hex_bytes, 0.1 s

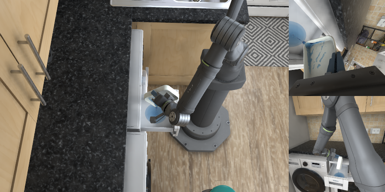R 64 1380 689, -43 50 75, -66 -74 11, 4. Camera 1427, 1 90 44, 100 -1 0

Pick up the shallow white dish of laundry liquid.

800800800800800800FFF
